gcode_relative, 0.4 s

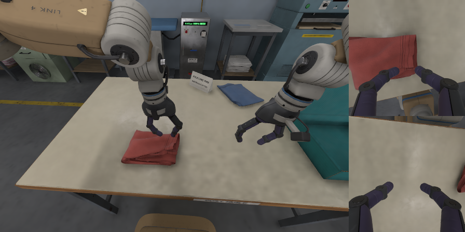R 359 -222 116, 0 14 -99, 0 99 14, 50, tips 0 -33 146, 0 33 147. L 381 43 101, -1 -14 -99, -11 -98 14, 28, tips 0 23 146, 0 -22 147. Base. Camera 117 -1 455, 70 4 -71, 6 -100 0

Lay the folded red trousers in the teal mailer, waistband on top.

T1 G91 G1 X-0.8 Y1.9 Z0.7 A-0.1 B0.0 C0.0 S49.2
T2 G91 G1 X-1.0 Y1.4 Z0.3 A0.0 B0.0 C0.0 S28.4
M100 (base) -21.1 85.9 -0.2
